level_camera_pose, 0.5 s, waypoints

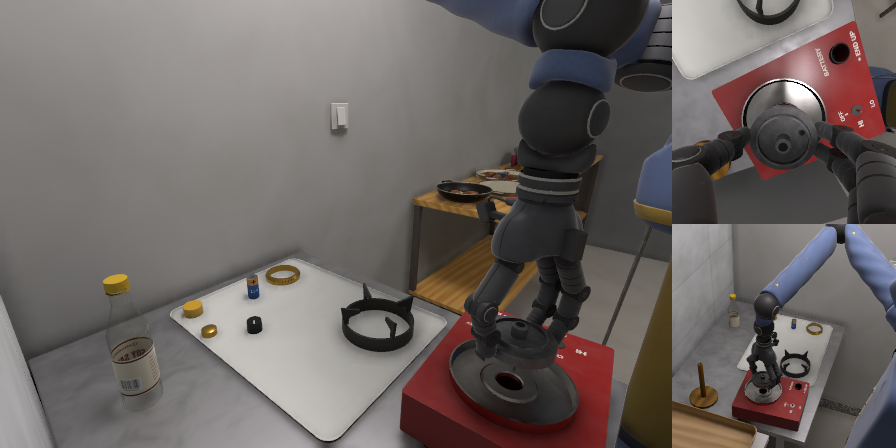R 231 282 377, 0 100 0, 92 0 39, 78, tips 0 -53 176, 15 47 178, -15 48 178. Base. Camera 446, 0 33 94, 100 1 0
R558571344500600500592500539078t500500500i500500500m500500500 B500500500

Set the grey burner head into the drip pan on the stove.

R558573345500600500592500539063t500523496i500480497m500480497
